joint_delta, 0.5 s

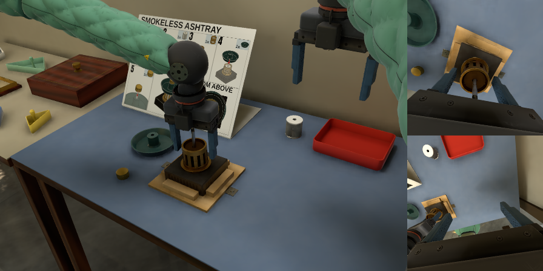R joints 129 47 -113 87 -65 98 -144, 813 -358 282, 0 0 -100, 0 -100 0, 110. L joints 125 13 -120 97 -57 68 82, 732 -99 88, 0 0 -100, 23 -97 0, 80. Torso joints 447. Base. Camera 240 -564 570, 62 55 -55, 63 -78 -7

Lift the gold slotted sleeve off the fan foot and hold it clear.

R500499500499500500500500 L500500500500501501500461 B500500500
